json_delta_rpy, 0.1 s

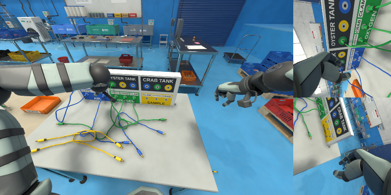R 476 -274 1077, 8 -18 -98, 91 42 -1, 11, tips 13 22 104, 13 56 105, 5 36 62, -8 34 55. L 527 333 1028, 2 64 -77, -100 -6 -7, 10, tips 12 -23 105, 12 -56 105, 6 -36 62, -8 -34 55. Base. Head 7 41. Camera 137 9 1369, 74 9 -66, 12 -99 0

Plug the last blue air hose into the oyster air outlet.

{"left": {"position": {"x": -11.2, "y": -7.0, "z": -5.2}, "rotation": {"roll": -0.3, "pitch": -0.3, "yaw": 6.1}, "grip": 0.13}}
